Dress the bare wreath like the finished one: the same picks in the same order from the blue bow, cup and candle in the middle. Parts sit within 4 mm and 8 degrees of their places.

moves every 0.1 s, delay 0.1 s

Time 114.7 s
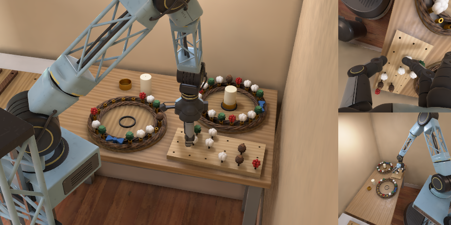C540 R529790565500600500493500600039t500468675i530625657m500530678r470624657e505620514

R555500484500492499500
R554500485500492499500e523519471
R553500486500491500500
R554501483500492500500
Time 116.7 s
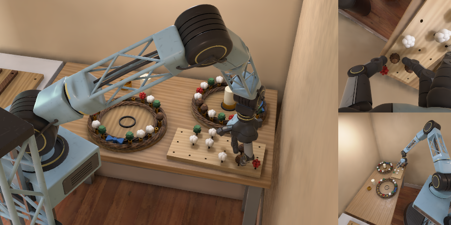C540 R574802552500600500469500595039t500468675i530625657m500530678r470624657e528644492

hold
hold
hold
R500500499
hold
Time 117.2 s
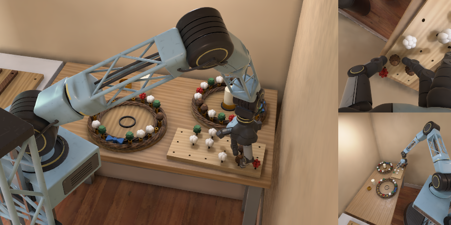C540 R574804552500600500469500595039t500468675i530625657m500530678r470624657e529646493

hold
R500500500t500502500m500497500
R500501500t500504500m500496500
hold
Rt500504500m500496500
Rt500504500m500496500
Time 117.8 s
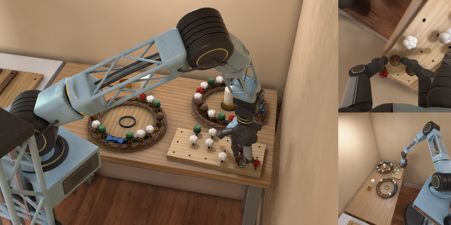C540 R574804552500600500469500595032t500471675i530625657m500527678r470624657e529646493

R500498500m500496501
R500491500t500504501m500496501
R499482500t500502500m500495499
R497470502t500509497i500496503m500485494r500496503
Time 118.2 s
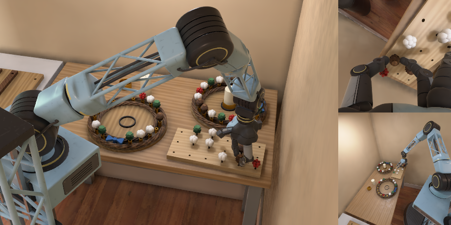C540 R574802552500600500469500595027t500474676i530625657m500524679r470624657e529645492

R494462506t500514494i500492507m500476489r500493506
R485457514t500516493i500492507m500475489r500493506
R473460522t500518493i500492506m500473488r500492506
R463471531t500520492i500492506m500470486r500492506e482476515
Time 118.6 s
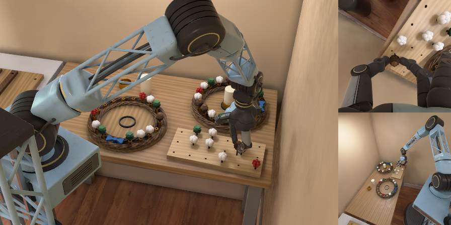C540 R570787556501600501469499595023t500475675i530618663m500522677r470618663e523635491

R458484536499500501500i500492505m500469486r500492506e485484522
R455495538t500521492i500492505m500468485r500492505e488489528
R455498539i500492505r500492505e487491531
R453500538i500492505r500493504e487492531
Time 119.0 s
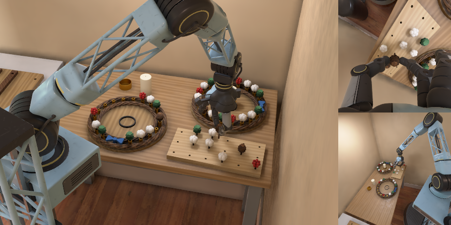C540 R552780570500600500469500595023t500476675i530608670m500522677r470608670e515627500

R454500538i500492504r500493504e487494532
R454500539e487495532
R454500539r500495503e486496532
R454500538i500496502r500496502e485498532
